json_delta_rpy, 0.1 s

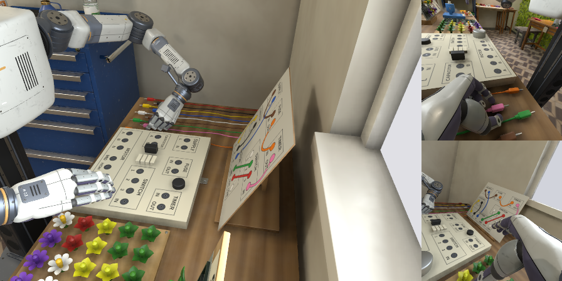R 463 -208 188, 4 56 -82, 67 60 44, 96, tips 15 -12 123, 21 106 124, 4 106 125, -13 107 122, -28 104 102. L 329 296 13, -65 -13 -75, -19 98 0, 13, tips 17 -27 125, 16 -66 125, 6 -44 75, -10 -40 66, -21 -39 60. Base. Camera 850 -546 661, -26 76 -60, 94 34 2

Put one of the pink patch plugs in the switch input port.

{"left": {"position": {"x": -0.3, "y": 0.4, "z": -0.5}}}
